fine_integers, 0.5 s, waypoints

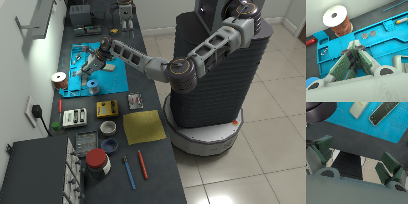R 508 3 954, 0 0 -100, 0 -100 0, 112. L 756 98 794, 70 -4 -71, -7 -100 -1, 0. Camera 565 1044 1573, -12 -66 -74, -98 18 0
50759,287,95420,31399,-15,-35,11190,75591,9754,79407,28837,-983,11917,0

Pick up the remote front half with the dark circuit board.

50777,262,95416,31408,-13,-16,11196,75952,10318,80536,28841,-999,11875,3751
